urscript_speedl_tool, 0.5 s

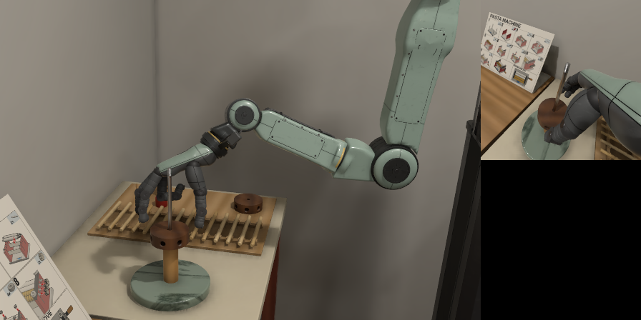R -124 548 1064, -8 92 -38, -100 -7 2, 96, tips 20 -1 148, 31 113 150, 8 113 150, -13 48 79. Camera 712, 1 36 93, 100 -3 0

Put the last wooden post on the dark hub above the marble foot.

speedl(in_tool([0.007, 0.000, -0.017, 0.00, 0.00, 0.00]), a=5)
rq_move(44)
set_thumb([0.000, 0.000, 0.000])
set_index([0.000, 0.000, 0.000])
set_middle([0.000, 0.000, 0.000])
set_ring([0.000, 0.000, 0.000])
